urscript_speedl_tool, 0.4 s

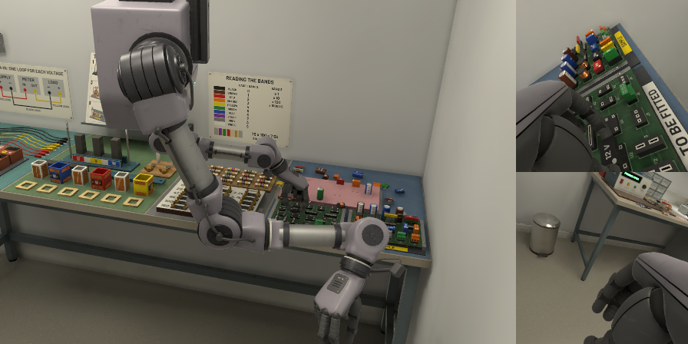R 196 734 771, 9 98 -19, -77 -5 -64, 26, tips 15 26 124, 22 67 125, 5 67 125, -11 40 66, -27 38 59. L 151 806 1461, 2 100 -1, -100 2 6, 15, tips 15 -26 124, 22 -68 126, 5 -45 63, -12 -42 56, -28 -39 51. Base. Camera 844, 1 42 91, 100 -3 0

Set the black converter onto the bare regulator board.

speedl(in_tool([0.000, 0.000, 0.000, 0.00, 0.00, 0.00]), a=5) # right
rq_move(186) # right
set_thumb([0.000, 0.000, 0.000]) # right
set_index([0.000, 0.000, 0.000]) # right
set_middle([0.000, 0.000, 0.000]) # right
set_ring([0.000, 0.000, 0.000]) # right
set_little([0.000, 0.000, 0.000]) # right
speedl(in_tool([-0.004, -0.006, 0.021, -0.03, 0.01, 0.04]), a=5) # left
rq_move(254) # left
set_thumb([0.000, 0.000, 0.000]) # left
set_index([0.000, 0.000, 0.000]) # left
set_middle([0.000, 0.000, 0.000]) # left
set_ring([0.000, 0.000, 0.000]) # left
set_little([0.000, 0.000, 0.000]) # left
set_base([0.000, 0.000, 0.000])
